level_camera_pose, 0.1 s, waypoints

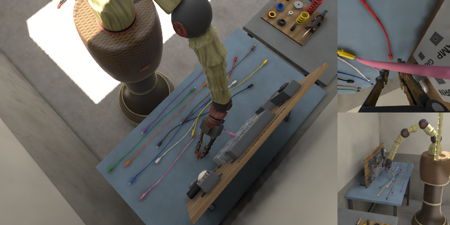R 118 993 78, -28 66 -70, 72 -33 -61, 24. Base. Camera 1046, -4 96 27, 100 4 0
R530748270472566430572467439024 B500500500

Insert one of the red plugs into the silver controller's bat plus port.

R530749269472566430572466439024
